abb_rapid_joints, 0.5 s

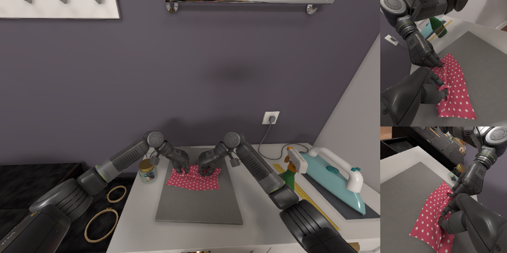R joints 60 17 -39 76 74 -90 -49, 533 -51 255, 0 0 -100, 2 100 0, 0, tips 16 42 122, 16 56 124, 7 45 63, -10 43 56, -22 42 51. L joints 70 27 -59 78 90 -74 -43, 538 63 255, 0 -2 -100, -11 99 -2, 0, tips 15 -47 123, 15 -62 125, 7 -45 62, -10 -43 56, -22 -42 51. Torso joints 258. Base. Camera 122 4 745, 87 4 -49, 4 -100 0
T_ROB_R: MoveAbsJ [60.1,16.7,-39.3,76.2,74.4,-89.5,-48.5], vmax, fine, tool0;
T_ROB_R: g_MoveTo 0.0;
T_ROB_R: Set_thumb [15.7,42.0,122.2];
T_ROB_R: Set_index [16.2,56.3,124.2];
T_ROB_R: Set_middle [6.7,45.1,62.8];
T_ROB_R: Set_ring [-9.7,42.8,55.9];
T_ROB_R: Set_little [-21.9,41.8,51.0];
T_ROB_L: MoveAbsJ [69.5,27.3,-59.4,78.1,89.7,-73.6,-42.8], vmax, fine, tool0;
T_ROB_L: g_MoveTo 0.0;
T_ROB_L: Set_thumb [15.3,-47.2,123.0];
T_ROB_L: Set_index [15.4,-62.2,124.7];
T_ROB_L: Set_middle [6.8,-44.9,62.4];
T_ROB_L: Set_ring [-9.9,-42.9,55.9];
T_ROB_L: Set_little [-21.8,-41.6,50.7];
Set_torso [257.8];
Set_base [0.0,0.0,0.0];

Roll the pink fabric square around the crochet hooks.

T_ROB_R: MoveAbsJ [59.2,17.0,-39.4,76.8,74.2,-89.1,-48.7], vmax, fine, tool0;
T_ROB_R: Set_thumb [16.3,50.0,119.1];
T_ROB_R: Set_index [17.6,46.0,120.3];
T_ROB_R: Set_middle [6.7,45.1,62.7];
T_ROB_R: Set_ring [-9.8,43.0,55.7];
T_ROB_R: Set_little [-21.6,41.8,51.0];
T_ROB_L: MoveAbsJ [68.7,27.6,-59.6,78.6,89.4,-73.1,-42.8], vmax, fine, tool0;
T_ROB_L: Set_thumb [16.3,-57.5,118.8];
T_ROB_L: Set_index [17.2,-50.1,120.9];
T_ROB_L: Set_ring [-10.0,-43.2,55.8];
T_ROB_L: Set_little [-21.5,-41.6,50.7];
